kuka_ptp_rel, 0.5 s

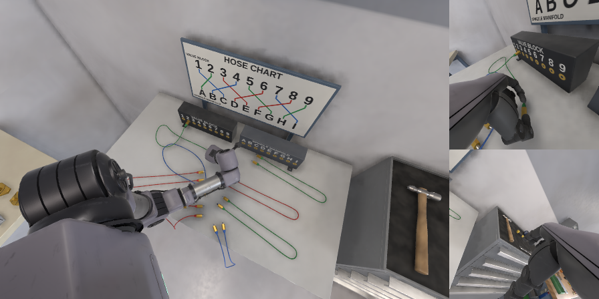R joints -25 15 140 0 -50 0, 406 -311 295, 48 -16 -86, 87 20 44, 96, tips 15 -12 123, 26 105 124, 5 106 125, -16 106 122, -40 102 103. L joints -5 7 86 -29 -85 125, 365 433 49, 27 5 -96, 42 -90 7, 13, tips 16 -27 109, 23 -66 110, 5 -44 74, -11 -40 66, -27 -38 60. Torso joints 601. Base. Head 62 62. Camera 190 57 896, 22 41 -88, 88 -47 0

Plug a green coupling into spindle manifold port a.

R: PTP_REL {A1 -0.06, A2 0.10, A3 0.01, A4 -0.02, A5 0.04, A6 0.11}
L: PTP_REL {A1 2.37, A2 1.19, A3 -1.33, A4 2.17, A5 -3.61, A6 3.08}
